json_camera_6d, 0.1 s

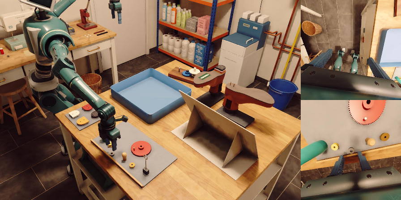R -190 220 1231, 0 80 59, 70 42 -58, 42. L -236 -567 1784, 0 80 60, 46 53 -71, 110. Base. Camera 985, 0 -80 -60
{"right": {"position": [-0.190, 0.220, 1.231], "rotation": [0.715, -0.417, 0.561, 0.699, 0.424, -0.576], "gripper": 0.042}, "left": {"position": [-0.236, -0.567, 1.784], "rotation": [0.886, -0.279, 0.370, 0.463, 0.529, -0.711], "gripper": 0.110}, "base": [0.000, 0.000, 0.000]}

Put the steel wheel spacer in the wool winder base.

{"right": {"position": [-0.190, 0.222, 1.232], "rotation": [0.715, -0.417, 0.561, 0.699, 0.420, -0.579], "gripper": 0.042}, "left": {"position": [-0.237, -0.567, 1.784], "rotation": [0.886, -0.279, 0.370, 0.463, 0.529, -0.711], "gripper": 0.110}, "base": [0.000, 0.000, 0.000]}
